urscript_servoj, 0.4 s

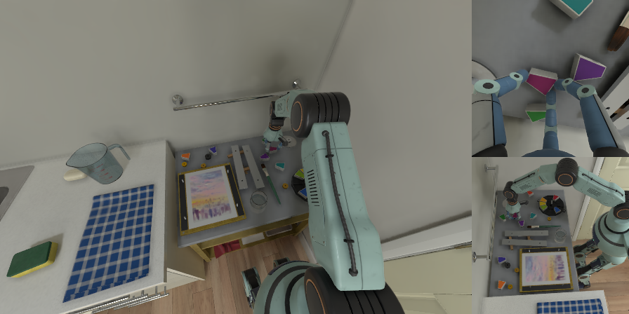R joints 13 51 70 2 51 -91, 591 -142 28, 1 0 -100, 24 97 0, 35, tips 0 -47 146, 12 8 147, -12 8 147. Torso joints 275. Base. Camera 46 191 700, 61 -16 -78, -25 -97 0
servoj([0.2282, 0.8828, 1.2289, 0.0413, 0.8905, -1.5801])
rq_move(193)
set_thumb([0.000, -0.047, 0.146])
set_index([0.012, 0.008, 0.147])
set_middle([-0.012, 0.008, 0.147])
set_torso([0.275])
set_base([0.000, 0.000, 0.0000])

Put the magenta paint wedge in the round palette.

servoj([0.2555, 0.7520, 1.3512, 0.0431, 0.9056, -1.1727])
rq_move(219)
set_thumb([0.000, -0.039, 0.145])
set_index([0.010, 0.003, 0.145])
set_middle([-0.011, 0.003, 0.146])
